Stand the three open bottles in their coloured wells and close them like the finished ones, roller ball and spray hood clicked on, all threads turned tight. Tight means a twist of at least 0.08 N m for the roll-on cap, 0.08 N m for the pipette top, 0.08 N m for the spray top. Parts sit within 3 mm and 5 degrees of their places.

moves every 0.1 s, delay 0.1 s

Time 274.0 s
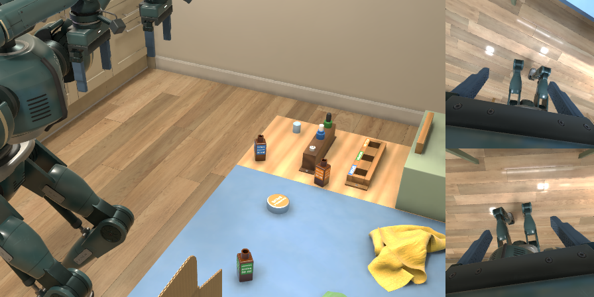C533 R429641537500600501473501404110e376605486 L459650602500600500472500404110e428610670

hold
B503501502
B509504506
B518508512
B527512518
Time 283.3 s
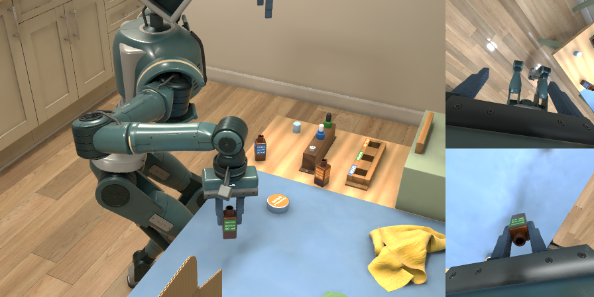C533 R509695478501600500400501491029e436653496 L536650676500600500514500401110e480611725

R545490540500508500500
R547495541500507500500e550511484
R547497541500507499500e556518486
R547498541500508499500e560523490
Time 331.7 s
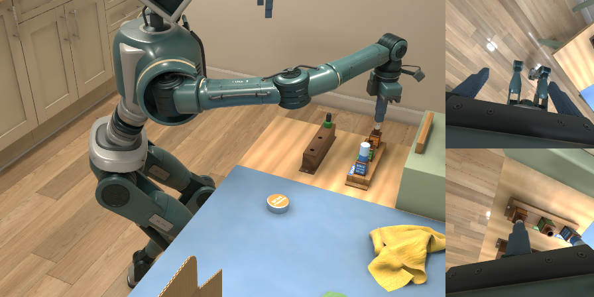C533 R612695583501600501515501401000e545654549 L536650676500600500514500401110e480611725

R501508500
R500511500
R500512500
R500514500
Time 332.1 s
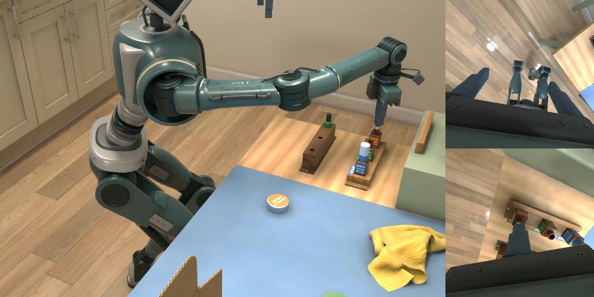C533 R612698583501600501515501401000e545655549 L536650676500600500514500401110e480611725

R500519500
R500521500
hold
hold
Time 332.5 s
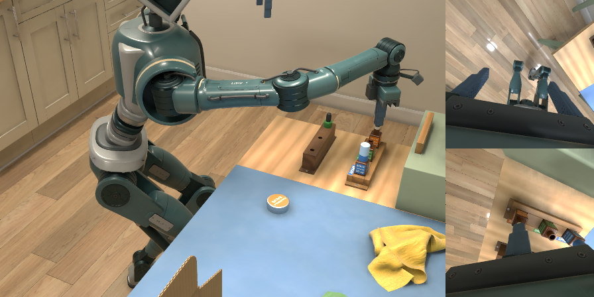C533 R612698583502600501515501401000e545655548 L535650676500600499514499401110e480610725

hold
R500511500
R500495500
R500487500
R499487500
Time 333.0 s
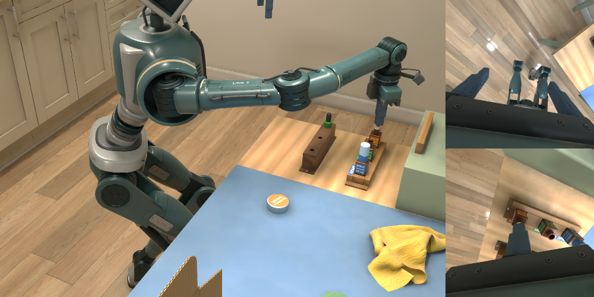C533 R612697583500600501515501401000e545655549 L536651676500600500514500401110e480611725

hold
hold
R501500500
hold
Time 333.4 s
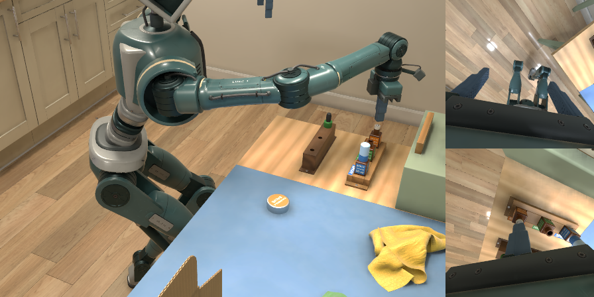C533 R612695583501600501515501401000e545654550 L536650676500600500514500401110e480611725

hold
R496495502500497500515
R490490505500493500529
R479488510500488500500
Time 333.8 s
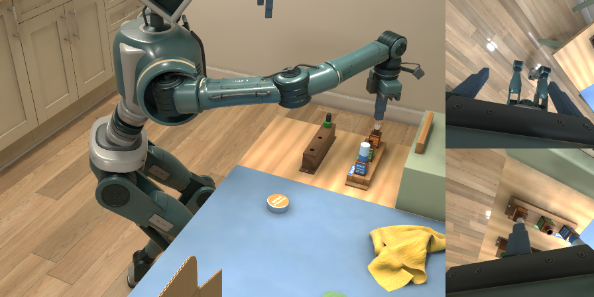C533 R611693584501600501518501402002e545653549 L536650676500600500514500401110e480611725

R468491514500483500537
R458496518500479500500
R453499521500477501500
R456503520500478501500e494500484
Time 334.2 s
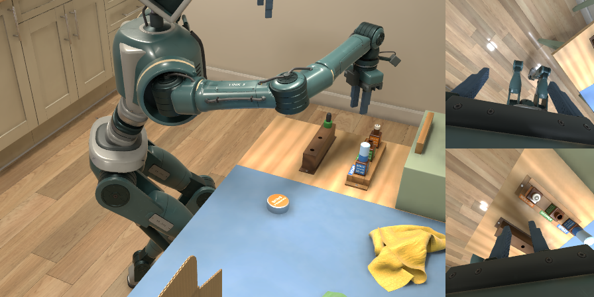C533 R596690591501600501544500410038e542652540 L536650676500600499514500401110e480611725

R462506517500481501500
R474509512500487501500
R485510508500492501500
R494507504
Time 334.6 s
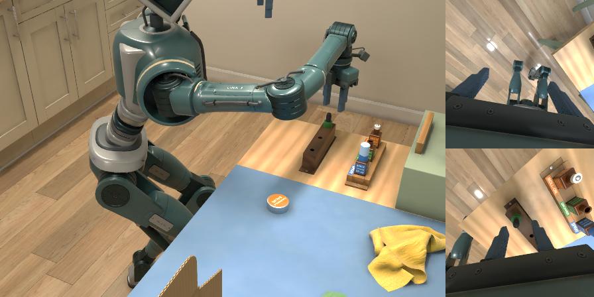C533 R581693597500600500565500424043e541653535 L536650676500600499514500401110e480611725

hold
hold
hold
R498508500
R496517500500500500495
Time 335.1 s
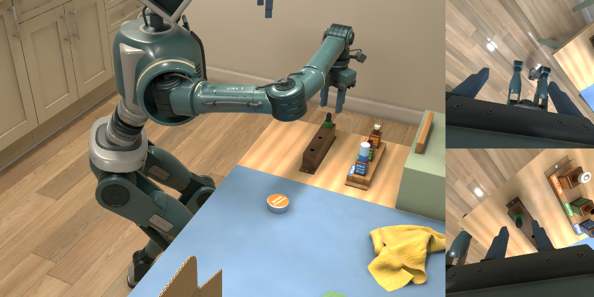C533 R581694598500600500566500425043e541654535 L536650676500600500514500401110e480611725

R498525499
R499528500501500500491
R499523500
R500515500500500500467
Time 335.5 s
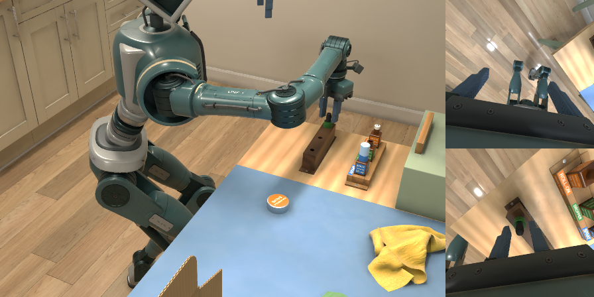C533 R580704598500600501566501425033e541658533 L536650676500600500514500401110e480611725

R500507500
R500502500
hold
R500500500
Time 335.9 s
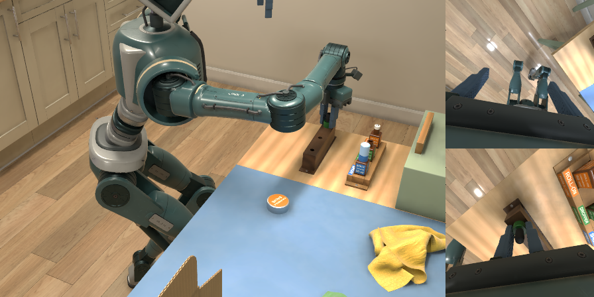C533 R580707597500600501566501425023e541660532 L536650676500600500514500401110e480611725

R500492500
R500479500
R500462500500503499500
R502451498500508500500
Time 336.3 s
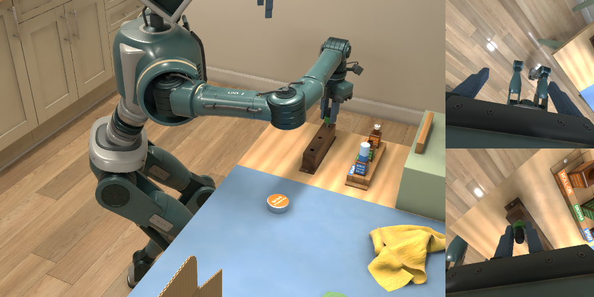C533 R579701597500600501566501424023e541658533 L536650676500600500514500401110e480611725

R511452486500513500500
R522460472500517500500
R531477459500520500500e495487495
R537491453500520500500
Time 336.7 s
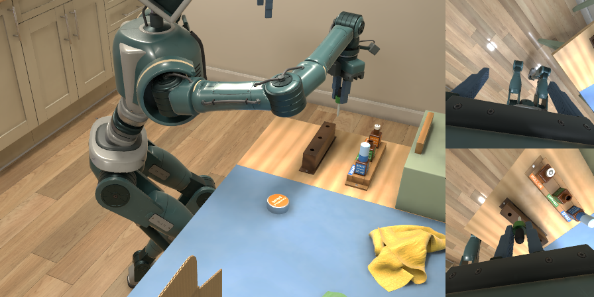C533 R586682589500600501548501412023e539650534 L536650676500600500514500401110e480611725

R537501452499519500500
R533506457499516500500
R524511468499512500500
R515513481500507499500
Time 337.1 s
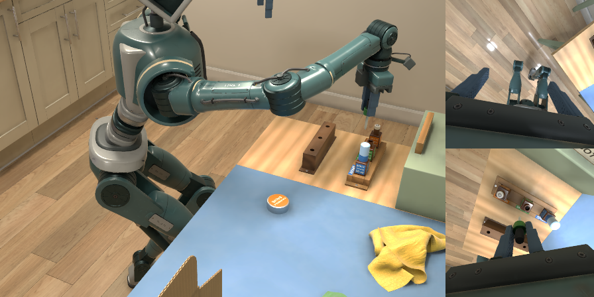C533 R601682570499600501523501403023e539649533 L536650676500600500514500401110e480611725

R507509492
hold
hold
hold
R499509501
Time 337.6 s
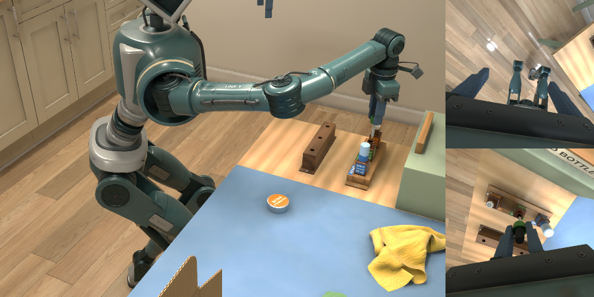C533 R604685566500600501519501402023e539650532 L536650676500600500514500401110e480611725

R499518501
R499527500
R499531501
R500527501
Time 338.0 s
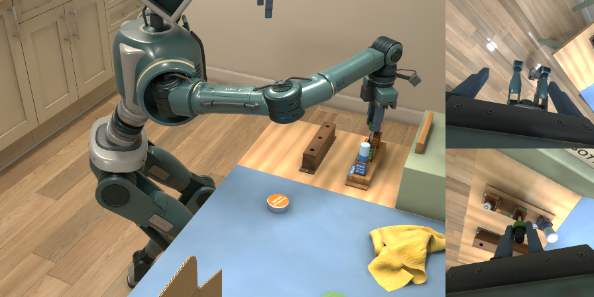C533 R604693567500600501519501402023e539654530 L536650676500600500514500401110e480611725

R500519500
R500513500
R500511500500501500500
R500507500500506500500
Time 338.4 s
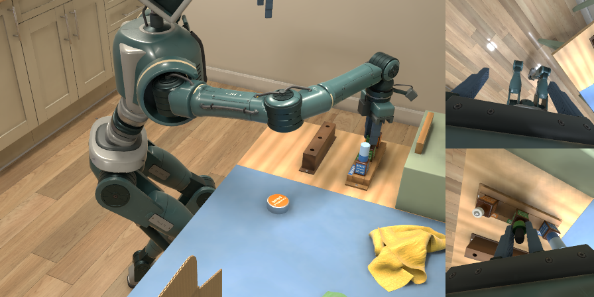C533 R604702567500600501519501402023e539658529 L536650676500600500514500401110e480611725

R500503501500514500500
R500503501500531500500
R500503501500548500500
R500503501500555500500e501498501
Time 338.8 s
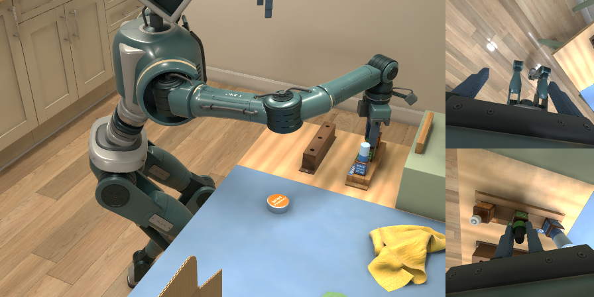C533 R604703567501600501494501400023e538658529 L536650676500600500514500401110e480611725

R501503501500556501500
R501503501500557500500
R500503501500557500500
R500503500501557500500
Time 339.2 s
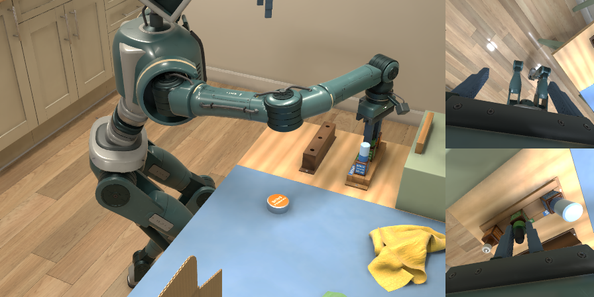C533 R604703567500600500422500438023e539658529 L536650676500600500514500401110e480611725

R500503500501556500500
R500503501500556500500
R501503501500556500500e500497501
R501503501500557500500
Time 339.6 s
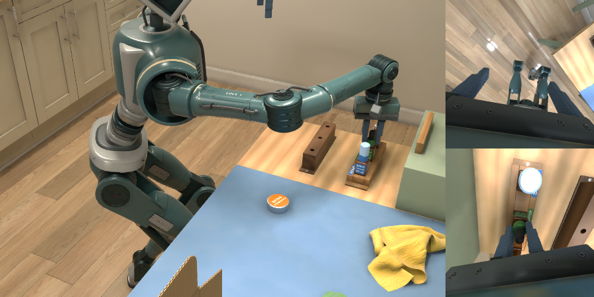C533 R604703567501600500402501518023e539658529 L536650676500600500514500401110e480611725

R500503500500557500500
R500503500500556500500
R500503500500557500500
R500503501500557500500
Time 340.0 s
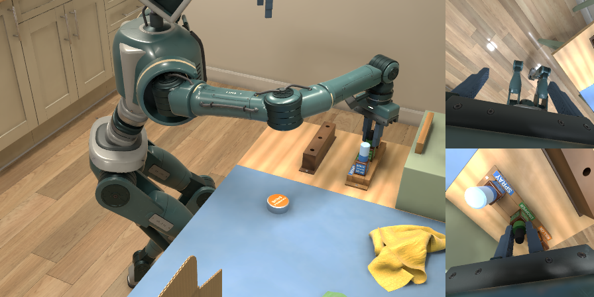C533 R604703567500600501448500586023e539657529 L536650676500600499514500401110e480611725

R500503501500557500500
R500503500500557500500
R500503500500557500500
R500502500500557500500e500497500
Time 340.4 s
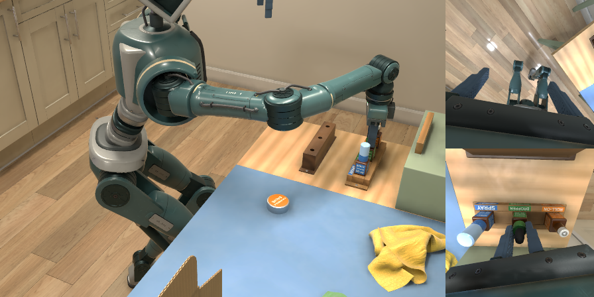C533 R604703567500600501531499595023e538657529 L536650676500600500514500401110e480611725

R500502501500557500500
R500502501500558500500
R500502501500557500500
R500502501500557500500
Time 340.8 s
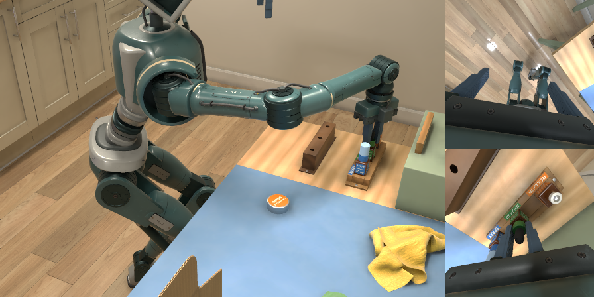C533 R604703566500600501596500529023e538656529 L536650676500600500514500401110e480611725

R500502501500557500500
R500502501500556500500
R500502501500553500500e499496500
R500502501500533500500
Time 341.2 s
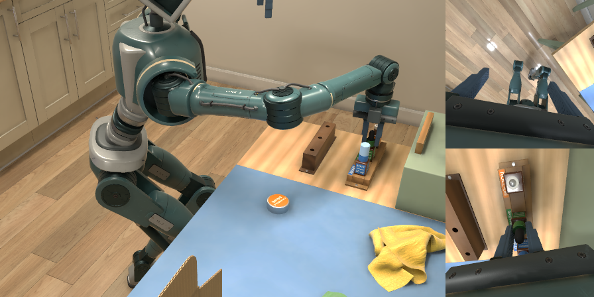C533 R604703566500600501590500456023e538656529 L536650676500600500514500401110e480611725

R500502501500512500500
hold
hold
R500500500
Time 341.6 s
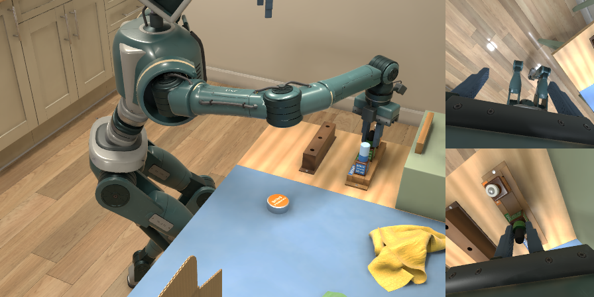C533 R604703566500600501573500432023e538655529 L536650676500600500514500401110e480611725

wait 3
R500500500500500500510
R500500500500500500508
hold
hold
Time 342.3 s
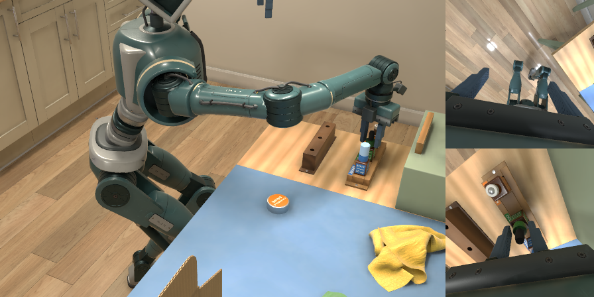C533 R604703566500600501573500432031e538655529 L536650676500600500514500401110e480611725

R500500500500499500500
R501501501500482500500
R501502501500461500500
R500501501500451500500
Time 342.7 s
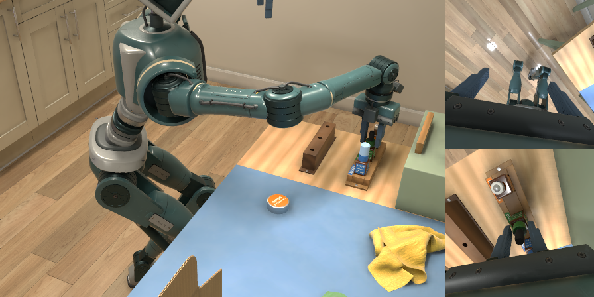C533 R604704567500600501585500447031e538655529 L536650676500600500514500401110e480611725

R500500501500448500500
R500500500500447500500
R500500500500448500500
R500500500500448500500
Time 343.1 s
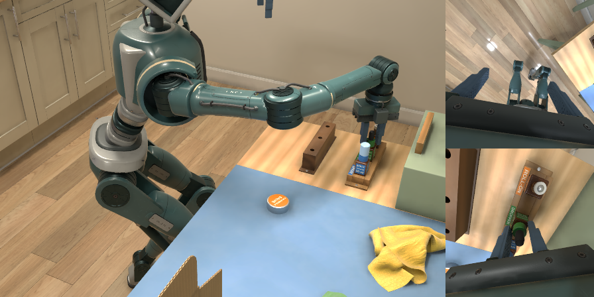C533 R604704567500600501597499523031e538656529 L536650676500600500514500401110e480611725

R500500500500448500500
R500500500500447501500
R500500500500448501500
R500500500500448500500
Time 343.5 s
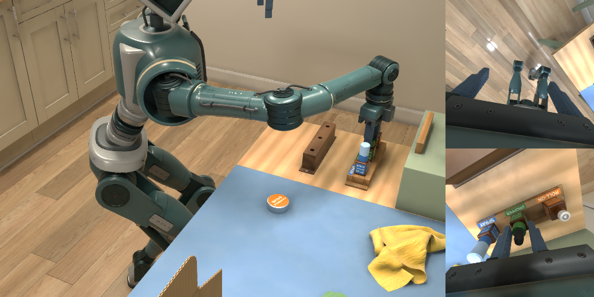C533 R604704567500600501552500585031e538657529 L536650676500600500514500401110e480611725

R500500500500448500500
R500500500500448500500
R500500500501447500500
R500500500501448500500e498498498
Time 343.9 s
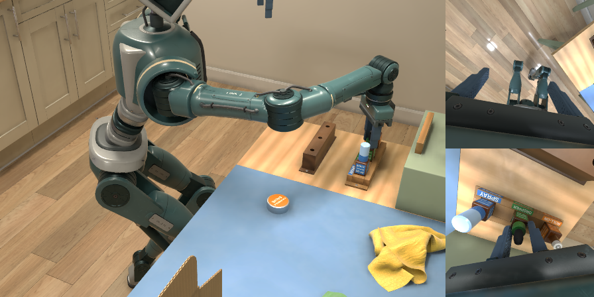C533 R604704567500600500475500597031e539657529 L536650676500600500514500401110e480611725

R500500500500448500500
R500500500500448500500
R500500500500448500500
R500500499500448500500
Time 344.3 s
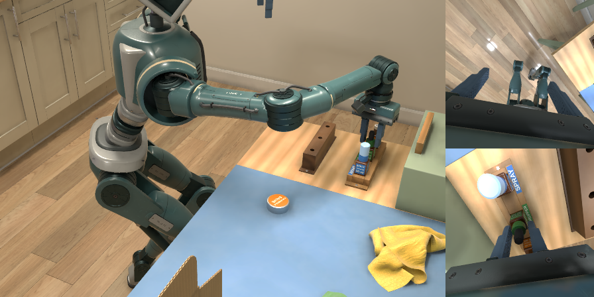C533 R604704567500600501414500550031e538657529 L536650676500600499514500401110e480611725

R500500500500448500500
R500500500500448500500
R500500500500450501469
R500500500500465501500
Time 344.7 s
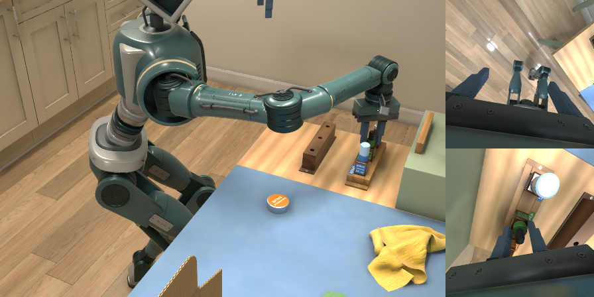C533 R604704567501600501403501475031e538658529 L536650676500600500514500401110e480611725

R500501500500486500500
hold
R500500500500502500500
R500501500500518500500
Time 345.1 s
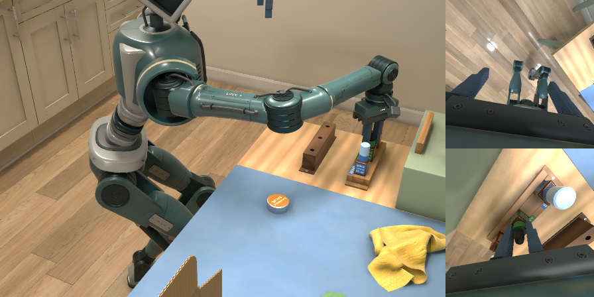C533 R604704567501600501411501455023e539658529 L536650676500600500514500401110e480611725

R500501500500539500500
R500501500500551500500
R500501500500553500500e501497501
R500501500500553500500
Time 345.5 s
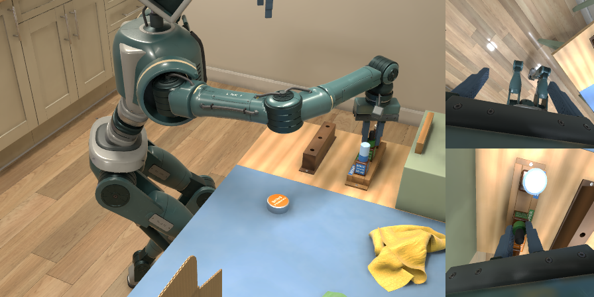C533 R604704567501600501401500512023e539658529 L536650676500600500514500401110e480611725

R500501500500553500500
R500501500500553500500
R500501501500553500500
R500501501500553500500
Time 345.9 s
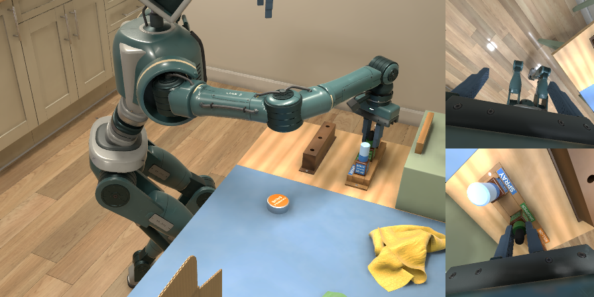C533 R604704567501600501441500580023e538658529 L536650676500600500514500401110e480611725

R499501501500553500500
R499501501500553500500e498496499
R500501501501553500500
R500501501501553500500
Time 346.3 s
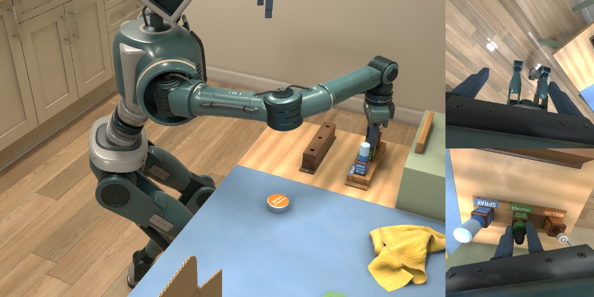C533 R604704567501600500517500599023e538657529 L536650676500600500514500401110e480611725

R500501501500554500500
R500501501500553500500
R500501501501553500500
R500501501501553500500
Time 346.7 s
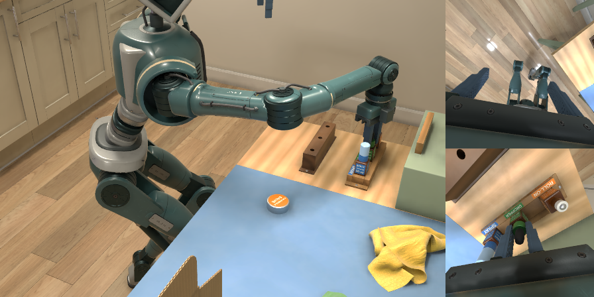C533 R604704566500600500583500556023e538656529 L536650676500600500514500401110e480611725

R500501501500552500500
R500501502500542500500
R500501502501529500500
R500501501501516500500
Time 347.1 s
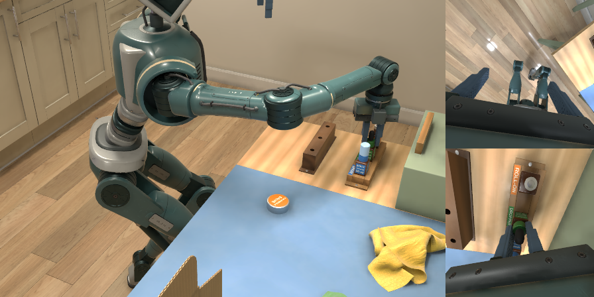C533 R604704566500600500600500491023e538656529 L536650676500600500514500401110e480611725

hold
hold
R500500500500500500500
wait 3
R500500500500500500511
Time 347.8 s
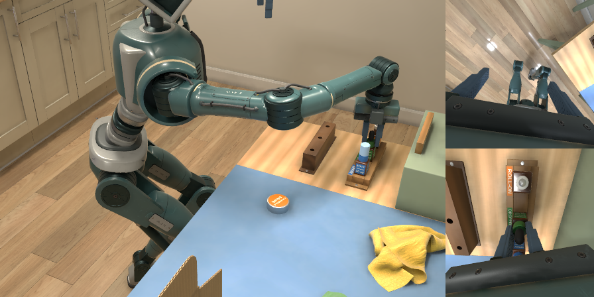C533 R604704566500600500598500481023e538656529 L536650676500600500514500401110e480611725

hold
hold
hold
hold
R500495501500497500500
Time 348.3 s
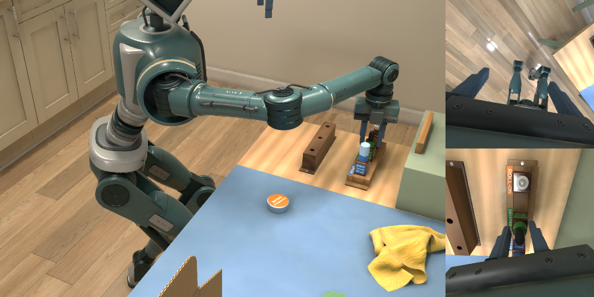C533 R604704566500600500598500481034e538656529 L536650676500600500514500401110e480611725

R500486501500494500500
R498474498501489500500
R493464492501484500500
R481469480500480500500
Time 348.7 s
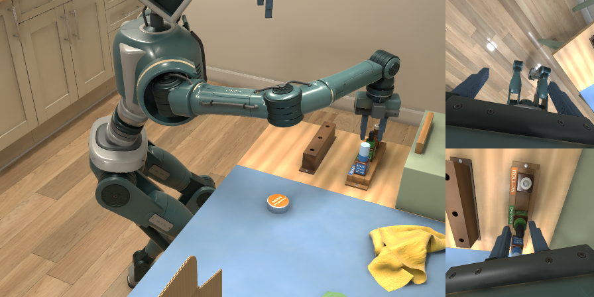C533 R603698566500600501600500491034e538654529 L536650676500600500514500401110e480611725

R468482466500477500500
R460493457500476500500
R457497456500475500500
R456498456500475500500
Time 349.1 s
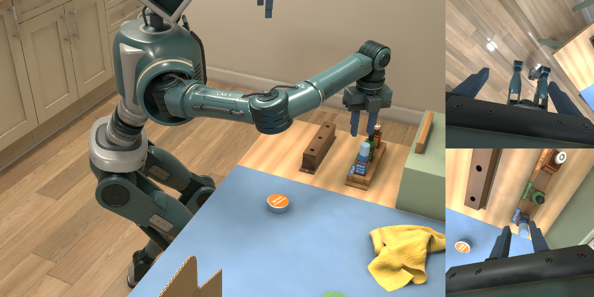C533 R591689553500600501597499524034e528652515 L536650676500600499514500401110e480611725

R456500455500475501503
R458501455500476501500
R457501455500476501500
R457501456500476501500
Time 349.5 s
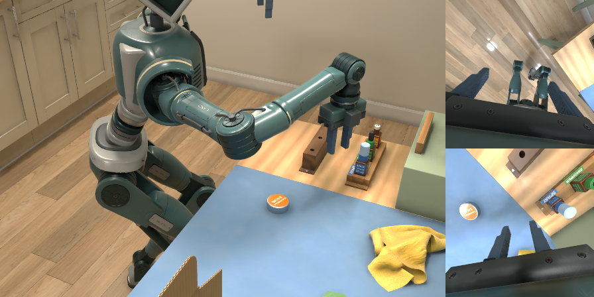C533 R572688533501600501581499558037e509657498 L536650676500600499514499401110e480611725

R457501455500475501500
R462500460500477501500
R468500467500482501503
R473500472500485501500
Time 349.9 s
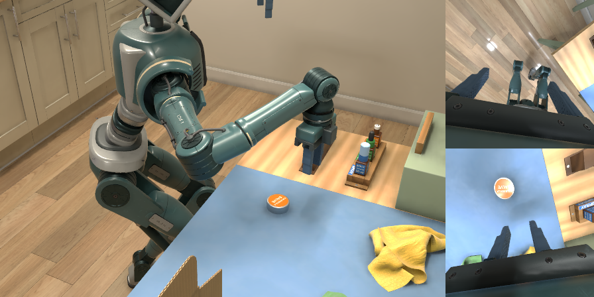C533 R554689514501600501555499583037e489663489 L536650676500600499514500401110e480611725

R473501471500484500500
R468500466500481500500
R462500461500478501500e456497498 Le500500500
R459500458500477501500e450488501 Le500500500
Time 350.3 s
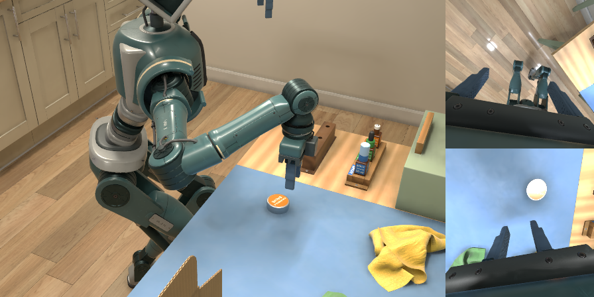C533 R541689500501600501532499595040e474667487 L536650676500600499514500401110e480611725

R458500457500476500504e448482506
R457500456500475500500e450476510
R458500456500475500500e458471513
R458500456500475500500e463468516
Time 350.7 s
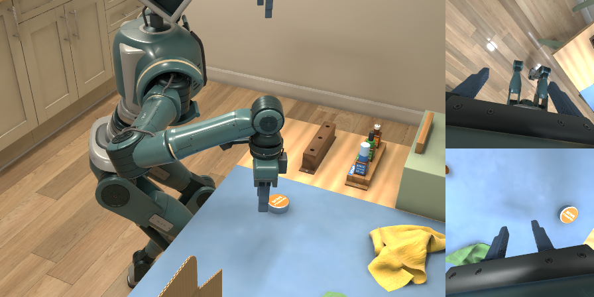C533 R523689481500600501496499600044e452660489 L536650676500600499514500401110e480611725

R458501456500474500500e470468517
R458504456500474500500e478483513
R459509457500475500500
R459517457500475500500
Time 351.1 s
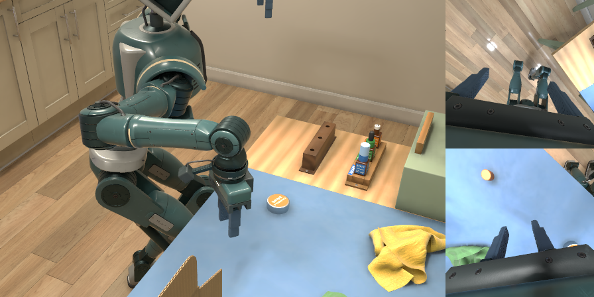C533 R505690461501600501460499592044e439648496 L536650676500600499514500401110e480611725

R463525462500476500500
R471534470500478500500
R480538479500481501500
R490533489500489501500
